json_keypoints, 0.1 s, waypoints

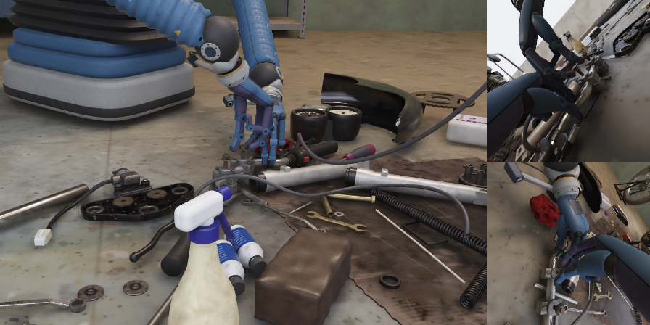R 754 -288 91, -7 -9 -99, 45 88 -12, 25, tips 14 21 145, 24 61 142, 6 60 141, -9 31 70. L 774 -214 33, 27 -35 -90, -56 70 -44, 19, tips 15 -27 145, 23 -62 143, 8 -59 142, -9 -36 58. Camera 1292 -1134 442, -50 79 -37, 84 54 3
{"right": {"points": [763.2, -276.6, 210.3, 744.3, -307.4, 93.7, 764.6, -267.9, 88.6], "thumb": [14.2, 20.7, 144.7], "index": [23.6, 61.0, 141.8], "middle": [5.8, 59.9, 141.4], "ring": [-8.6, 31.3, 70.2]}, "left": {"points": [741.9, -172.0, 140.6, 762.9, -200.5, 24.3, 784.8, -227.7, 41.4], "thumb": [15.3, -26.6, 144.9], "index": [23.1, -62.1, 143.2], "middle": [7.5, -58.7, 142.5], "ring": [-8.7, -35.9, 57.6]}}

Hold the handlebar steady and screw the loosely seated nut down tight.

{"right": {"points": [754.2, -274.4, 209.6, 759.9, -308.2, 92.4, 748.5, -264.4, 88.1], "thumb": [14.3, 21.0, 144.7], "index": [23.7, 61.4, 142.1], "middle": [6.3, 63.2, 142.3], "ring": [-8.6, 31.3, 70.3]}, "left": {"points": [741.2, -172.6, 138.9, 766.3, -206.0, 25.8, 779.7, -223.0, 36.4], "thumb": [13.6, -53.8, 142.0], "index": [20.4, -40.2, 134.2], "middle": [6.8, -46.9, 137.4], "ring": [-8.7, -35.2, 58.0]}}
